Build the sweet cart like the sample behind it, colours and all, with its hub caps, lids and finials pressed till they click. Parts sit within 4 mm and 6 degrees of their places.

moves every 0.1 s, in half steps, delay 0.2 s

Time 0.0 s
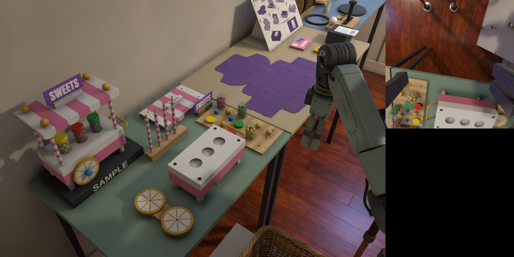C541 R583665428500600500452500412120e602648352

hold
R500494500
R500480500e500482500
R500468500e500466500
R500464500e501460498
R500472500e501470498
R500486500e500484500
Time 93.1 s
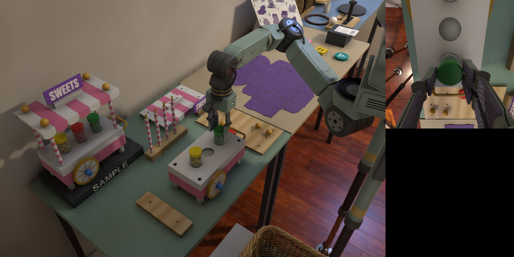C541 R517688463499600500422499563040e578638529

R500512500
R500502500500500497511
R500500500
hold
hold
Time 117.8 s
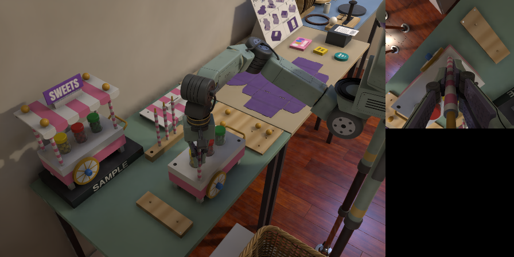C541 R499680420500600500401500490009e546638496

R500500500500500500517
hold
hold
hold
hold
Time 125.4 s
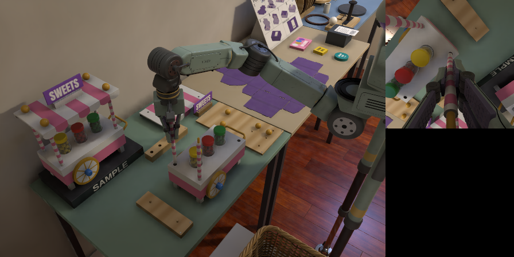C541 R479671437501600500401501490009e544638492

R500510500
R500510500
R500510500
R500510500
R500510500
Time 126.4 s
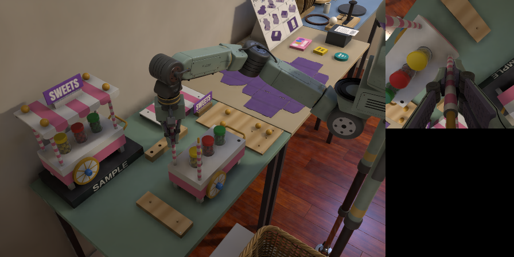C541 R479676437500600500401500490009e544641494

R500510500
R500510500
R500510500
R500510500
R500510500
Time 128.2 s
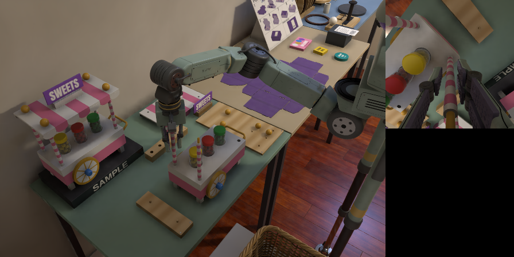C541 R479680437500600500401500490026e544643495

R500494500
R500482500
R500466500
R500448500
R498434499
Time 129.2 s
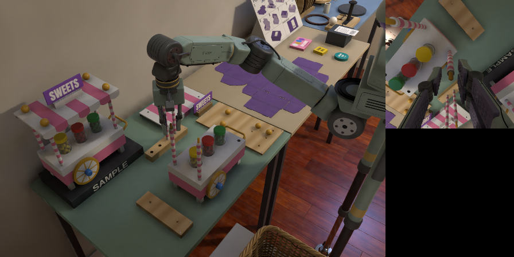C541 R479658437499600500401499490029e545633488

R479496559
R471524588
R467544607
R470552614
R474550612
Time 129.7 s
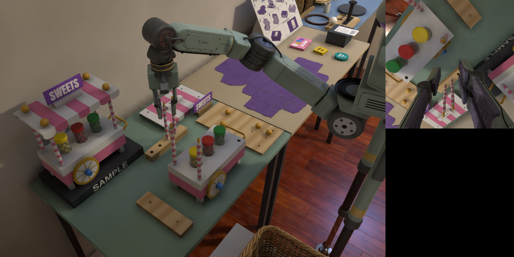C541 R473659455500600500401500490029e547634493

R478542615
R484532612
R490524599
R494520573
R497524538501500498500
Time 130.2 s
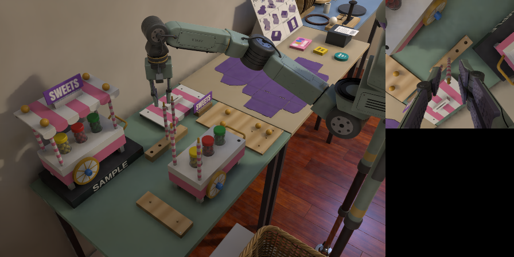C541 R468670485500600500401500490029e550640504

R499522512
R500514500
hold
hold
hold
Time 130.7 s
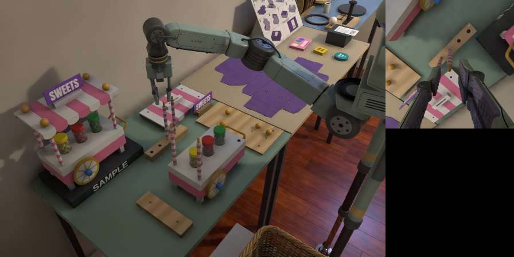C541 R468674490500600500401500490029e551642507

R499514502
R499530502
R500556503
R500576503
R502586501499500502500
R500582500
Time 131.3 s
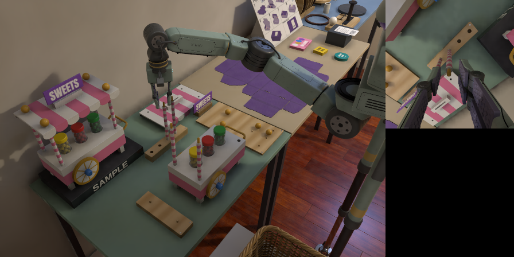C541 R468683490500600500401500490029e552648511

R500560500
R500540500500500500471
R500520500
hold
R500500500
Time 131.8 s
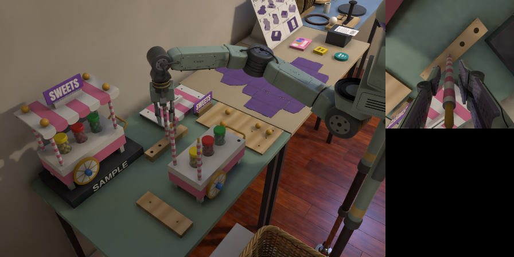C541 R468700491500600500401500490026e553655515

hold
hold
hold
hold
R500484500
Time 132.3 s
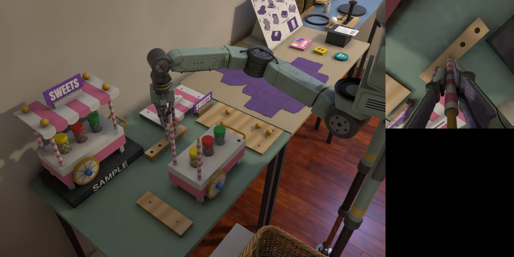C541 R468700491500600500401500490009e553655515

R501468498
R504452495
R510442490
R534432477
R563430467
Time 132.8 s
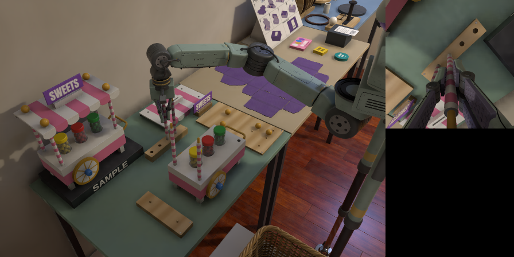C541 R468692490500600500401500490009e553650514

R587434469
R601442477
R610450481
R614456482
R617464478
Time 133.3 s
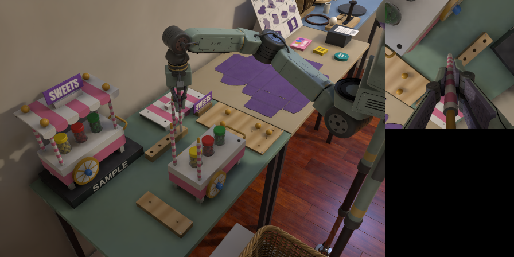C541 R489675483498600501401499490009e568641523

R617470471
R616476463
R608484452
R594498445
R578510443
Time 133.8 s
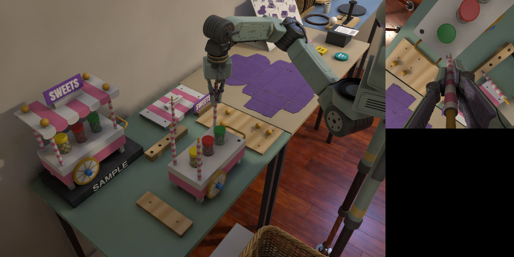C541 R523666473498600501401498490009e585636531

R550520457
R522524479
R506518492
hold
hold
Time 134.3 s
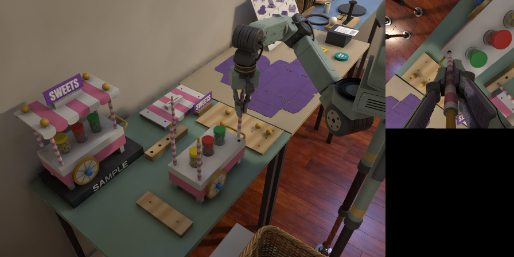C541 R534670464500600500401500490009e587636532

R500500500
R500502500
R500504500
R500508500
R500510500
R500510500
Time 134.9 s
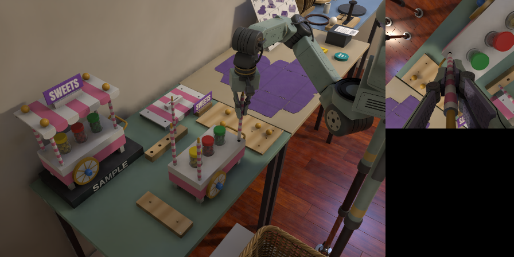C541 R534671464500600500401500490009e587636533

R500510500
R500510500
R500510500
R500510500
R500510500
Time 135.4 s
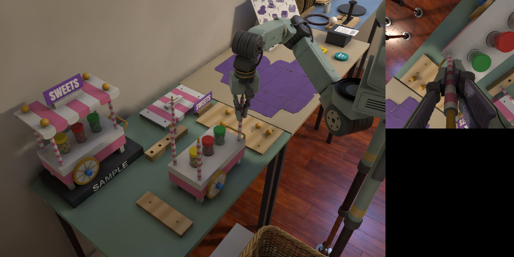C541 R534674464500600500401500490009e587638533

R500510500
R500510500
R500510500
R500510500
R500510500
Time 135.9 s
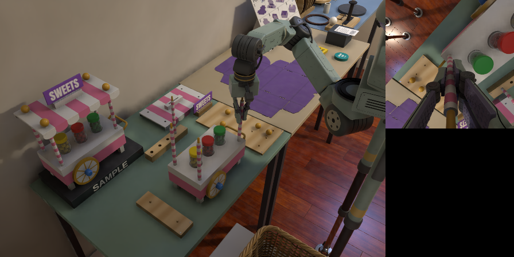C541 R534676464500600500401500490009e587639534

R500510500
R500510500
R500510500
R500510500
hold
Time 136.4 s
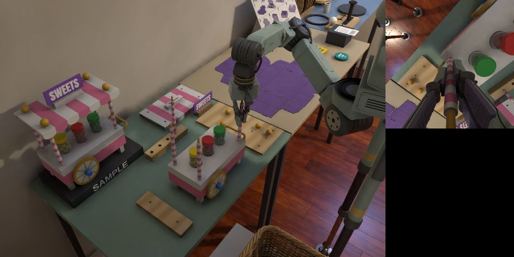C541 R534679464500600500401500490009e587640534

hold
R500500500
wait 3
R500500500500500500517
hold
hold
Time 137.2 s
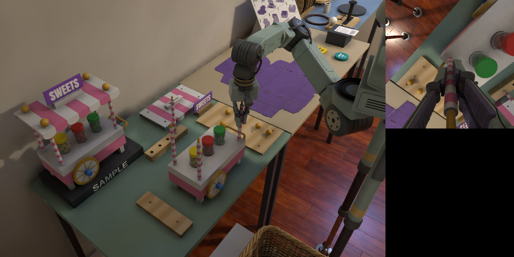C541 R534680464500600500401500490009e587640534

hold
hold
hold
R500494500
R500482500
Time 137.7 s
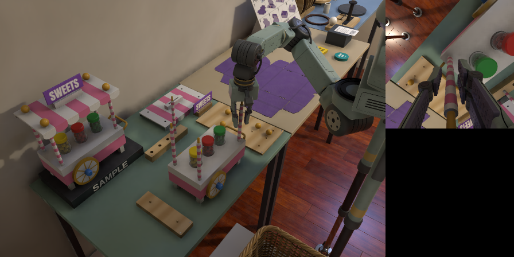C541 R534680464500600500401500490026e587640534

R500464500
R500448500
R500436500
R501432498
R500430500500500500503
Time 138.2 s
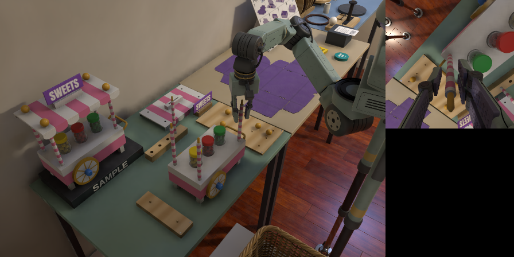C541 R534671464500600500401500490026e587636532

R497430500
R487438498
R462458495
R432480498
R407512516
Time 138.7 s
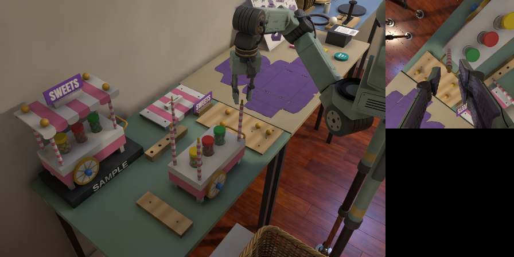C541 R532653464499600500401499490029e584628526

R393534539
R395544560
R397544574
R404540579
R405536584502500501500
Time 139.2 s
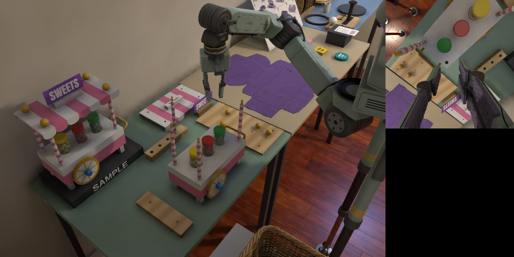C541 R507658473501600499401501490029e572633522

R402534585
R408534576
R415538567
R434538551
R464534526
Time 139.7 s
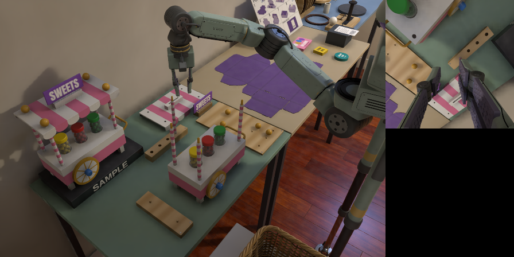C541 R481667494501600499401501490029e560640516

R486528512
R498516503
hold
hold
hold
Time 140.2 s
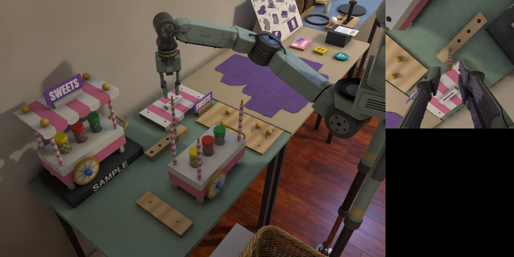C541 R475674499500600500401500490029e558643515

R499514502
R499532502
R500556503
R500576503
R499588502
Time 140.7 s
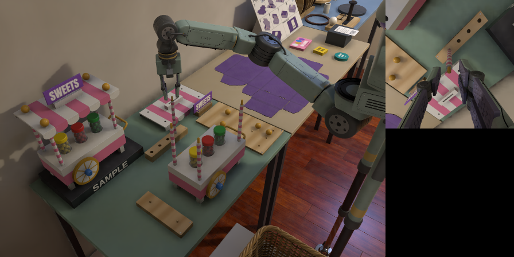C541 R475678499500600500401500490029e559646518

R500584500
R500564500
R500538500500500500471
R500520500
hold
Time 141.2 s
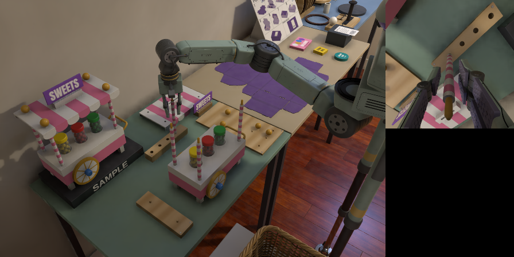C541 R474698499500600500401500490029e560655522

R502502501
hold
hold
hold
hold
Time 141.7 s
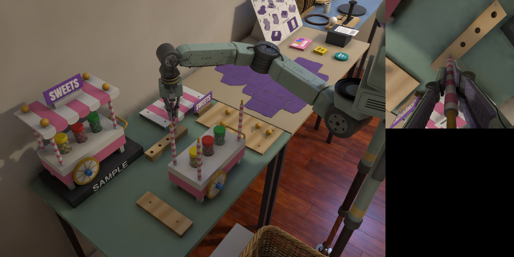C541 R475700499500600500401500490010e560656523

hold
R500484500
R500464500
R505440496
R513424492
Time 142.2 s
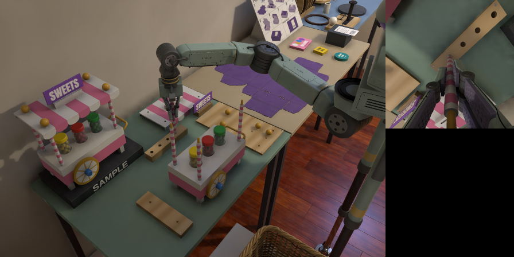C541 R475698499500600500401500490009e560654522

R537410483
R564406470
R584414459500500500500
R597426454
R604442452
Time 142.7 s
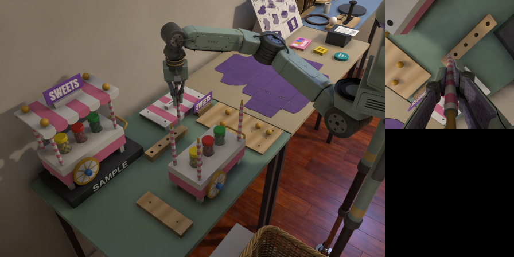C541 R485676494499600500401499490009e568642524

R605454450
R592482455
R571512467
R540532482
R517536493
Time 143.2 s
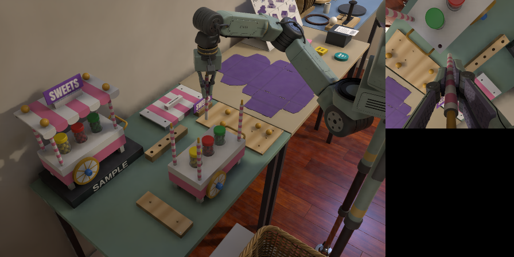C541 R511665482499600501401499490009e581637530

R505526496
hold
hold
hold
R500502500
